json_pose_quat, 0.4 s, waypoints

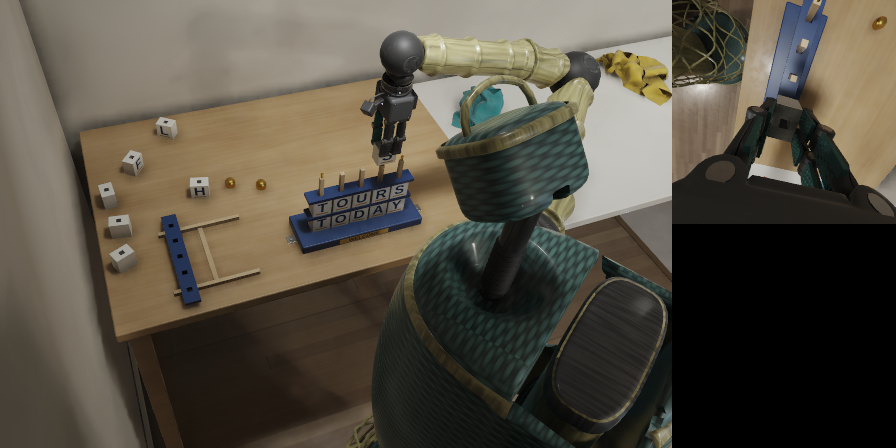R 449 -338 259, 0 0 -100, 84 -54 0, 31. Base. Camera -58 623 1178, 36 -56 -75, -80 -60 6
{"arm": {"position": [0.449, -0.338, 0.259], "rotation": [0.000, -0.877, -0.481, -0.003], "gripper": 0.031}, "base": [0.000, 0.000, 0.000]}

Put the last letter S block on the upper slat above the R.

{"arm": {"position": [0.449, -0.339, 0.251], "rotation": [0.003, -0.876, -0.483, -0.002], "gripper": 0.021}}
